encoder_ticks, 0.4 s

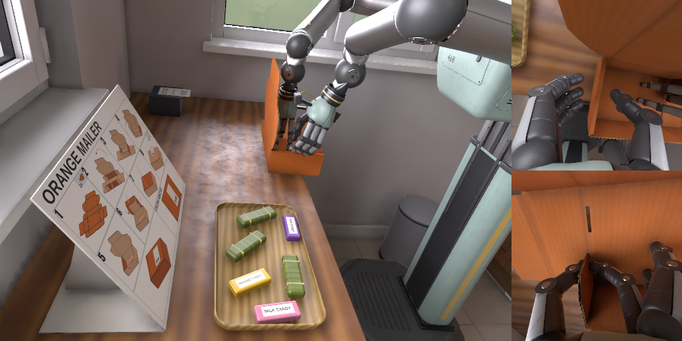R joints 96 28 -122 93 -65 0 61, 543 -203 822, 2 -10 -100, -7 99 -10, 0, tips 0 -21 143, 23 82 143, 0 -7 140, -23 81 143. L joints 100 15 -111 112 -69 -22 -75, 521 23 911, 40 -4 -91, 15 -98 11, 40, tips 0 30 145, 23 -28 147, 0 -28 147, -23 -28 146. Torso joints 734. Base. Camera 701 893 1336, -7 -85 -52, -99 1 12
3143,2365,660,3104,1307,2053,2737,0,0,-21,143,23,82,143,0,-7,140,-23,81,143,3189,2224,787,3324,1259,1803,1196,40,0,30,145,23,-28,147,0,-28,147,-23,-28,146,734,0,0,2048

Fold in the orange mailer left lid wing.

3137,2348,650,3095,1298,2048,2737,0,0,0,134,23,78,145,0,-31,122,-23,78,145,3146,2416,891,3301,1308,1998,1270,40,0,30,145,23,-28,147,0,-28,147,-23,-27,146,733,0,0,2048
